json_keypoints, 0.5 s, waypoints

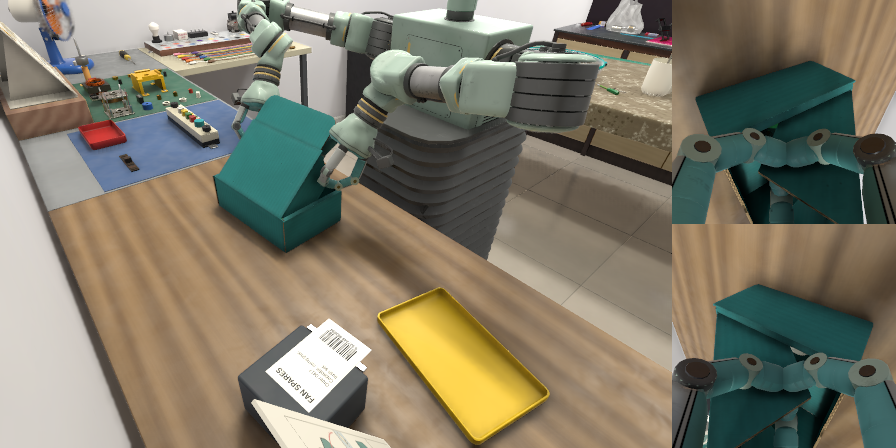R 506 -140 106, 46 33 -83, -88 31 -37, 1, tips 0 -7 131, 5 2 131, -10 8 134. L 475 78 106, 54 -18 -82, 75 55 37, 1, tips 0 8 131, 5 -1 131, -9 -8 134. Base. Camera 874 622 512, -50 -63 -60, -79 62 1
{"right": {"points": [450.8, -178.9, 205.1, 515.2, -142.8, 109.9, 497.0, -136.5, 102.2], "thumb": [0.0, -6.5, 130.9], "index": [5.2, 2.5, 130.9], "middle": [-10.1, 7.9, 134.0]}, "left": {"points": [410.0, 99.5, 204.6, 482.3, 83.7, 109.6, 466.7, 72.3, 101.9], "thumb": [0.0, 7.8, 131.0], "index": [5.1, -1.2, 131.0], "middle": [-9.3, -7.8, 134.3]}, "base": [0.0, 0.0, 0.000]}

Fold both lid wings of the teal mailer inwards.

{"right": {"points": [441.7, -183.9, 208.5, 515.9, -150.7, 117.3, 475.7, -137.5, 100.8], "thumb": [0.0, -22.8, 133.5], "index": [19.3, 11.8, 132.4], "middle": [-19.3, 11.1, 132.7]}, "left": {"points": [411.2, 98.7, 203.7, 486.1, 84.2, 109.9, 463.9, 68.6, 99.1], "thumb": [0.0, -7.4, 119.9], "index": [-14.3, 8.5, 111.5], "middle": [14.0, 7.3, 111.1]}}
